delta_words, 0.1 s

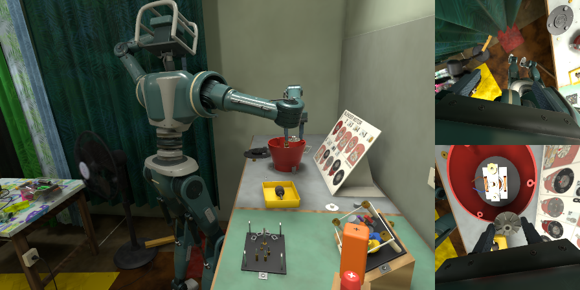R 326 355 1138, 0 100 0, 100 0 0, 55. L -224 18 1496, 0 100 0, 69 0 -72, 110. Base. Camera 541, -2 30 95, 100 8 0

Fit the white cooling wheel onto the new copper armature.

R left 6 up 2 away 43 ccw 9 close 4 L right 0 B500500500
